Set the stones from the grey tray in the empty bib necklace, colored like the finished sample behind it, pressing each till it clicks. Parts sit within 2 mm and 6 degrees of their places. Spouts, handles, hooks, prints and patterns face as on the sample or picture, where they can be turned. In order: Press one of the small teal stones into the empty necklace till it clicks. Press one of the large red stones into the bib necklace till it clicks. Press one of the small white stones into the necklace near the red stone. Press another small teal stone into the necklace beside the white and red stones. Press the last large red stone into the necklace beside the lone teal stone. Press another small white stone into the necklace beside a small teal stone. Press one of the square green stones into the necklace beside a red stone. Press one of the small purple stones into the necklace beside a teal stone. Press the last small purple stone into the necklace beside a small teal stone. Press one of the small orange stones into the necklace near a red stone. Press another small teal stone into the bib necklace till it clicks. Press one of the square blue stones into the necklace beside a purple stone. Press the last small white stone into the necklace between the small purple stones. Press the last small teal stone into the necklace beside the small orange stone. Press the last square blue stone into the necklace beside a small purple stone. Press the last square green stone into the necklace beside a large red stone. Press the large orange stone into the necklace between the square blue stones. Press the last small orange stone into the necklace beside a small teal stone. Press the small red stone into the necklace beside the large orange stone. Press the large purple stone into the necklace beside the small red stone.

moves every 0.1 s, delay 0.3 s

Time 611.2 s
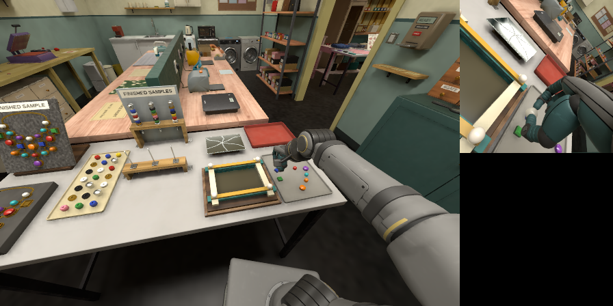C542 R545601345501600500485500599006t515525591i515549592m506538554e558550239 E508542

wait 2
R500501498
hold
B500502501
B501507506
B502514513
B503522520
B503530526
B504537532
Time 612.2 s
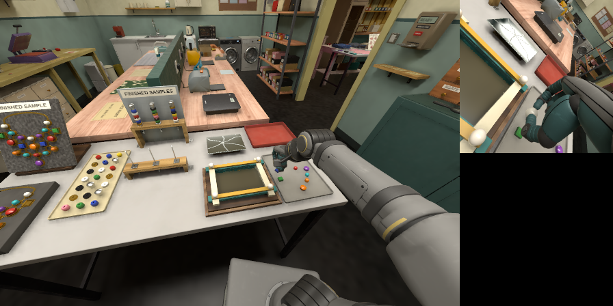C542 R545601345500600500485500599006t515525591i515549592m506538554e558550239 E508542

B504543537
B504549543
B505555548
B505560552
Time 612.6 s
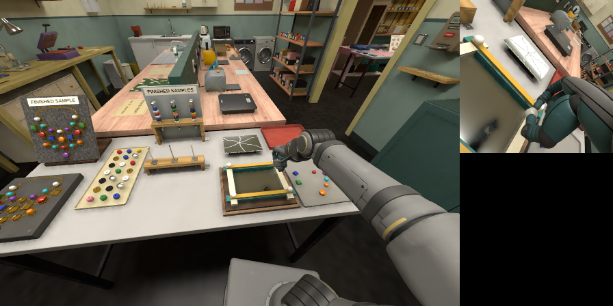C542 R545601345501600500485500599006t515525591i515549592m506538554e555550240 E508542

B505564555
B505567558
Rt499503499 B506569560
B506570562
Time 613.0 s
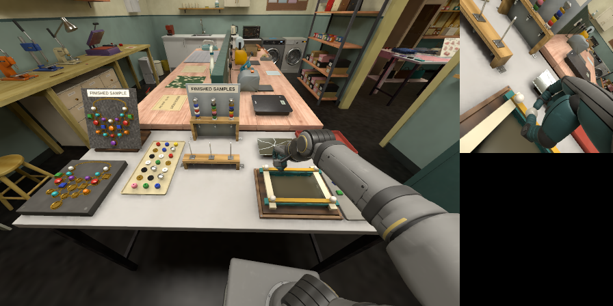C543 R545601345501600500485500599006t515525591i515549592m506538554e554550240 E508542

B505572563
B505572563
B505571562
B505569560
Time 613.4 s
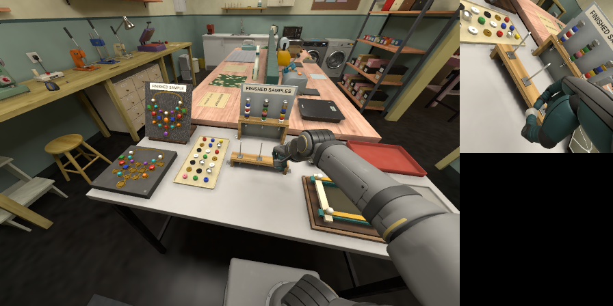C543 R545601345501600500485500599006t514525591i515549592m506538554e554550240 E508542

B505567558
B505563555
B505559552
B505554547
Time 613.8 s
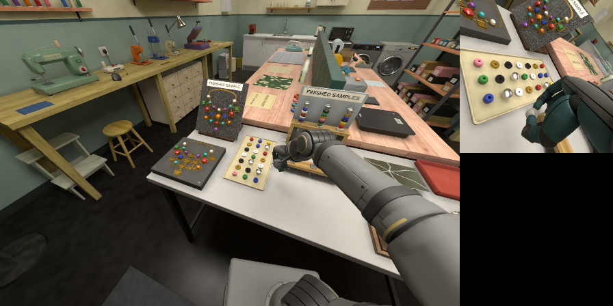C542 R545601345501600500485500599006t514525591i515549592m506538554e558550238 E508542

B505549542
B504542537
B503536532
B503529526
